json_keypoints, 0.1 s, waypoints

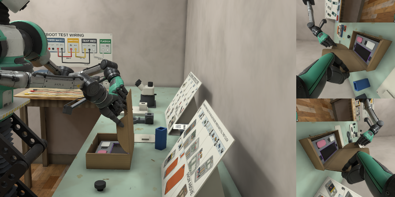R 484 -128 960, 62 12 -77, -19 98 0, 0, tips 14 37 123, 17 49 124, 6 45 63, -10 43 56, -22 42 50. L 487 116 960, 63 -14 -77, 21 98 0, 0, tips 14 -40 124, 17 -52 125, 6 -45 63, -10 -43 56, -22 -42 51. Base. Camera 578 -1172 1285, 0 98 -22, 100 0 2
{"right": {"points": [409.1, -143.2, 1052.7, 485.6, -138.3, 959.9, 481.8, -118.6, 959.9], "thumb": [13.8, 36.9, 123.2], "index": [17.1, 49.2, 124.4], "middle": [6.2, 45.1, 62.9], "ring": [-10.1, 43.0, 55.6], "little": [-22.0, 41.6, 50.4]}, "left": {"points": [411.1, 132.3, 1051.7, 488.6, 125.8, 959.9, 484.5, 106.3, 959.9], "thumb": [13.9, -39.7, 123.5], "index": [16.9, -52.1, 124.8], "middle": [6.4, -44.9, 62.6], "ring": [-10.1, -43.1, 55.8], "little": [-22.0, -42.0, 50.9]}, "base": [0.0, 0.0, 0.000]}

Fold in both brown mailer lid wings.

{"right": {"points": [403.2, -123.6, 1052.4, 479.5, -131.4, 959.5, 478.9, -111.4, 959.6], "thumb": [18.8, 63.1, 111.5], "index": [22.5, 23.1, 109.4], "middle": [6.2, 44.4, 62.7], "ring": [-10.2, 43.3, 55.4], "little": [-21.6, 41.6, 50.3]}, "left": {"points": [404.8, 112.1, 1052.4, 482.3, 119.2, 960.6, 481.6, 99.2, 960.6], "thumb": [18.7, -67.3, 109.7], "index": [21.7, -25.1, 109.0], "middle": [6.4, -45.0, 62.5], "ring": [-10.2, -43.5, 55.6], "little": [-21.7, -42.0, 50.8]}, "base": [0.1, 0.2, -0.001]}
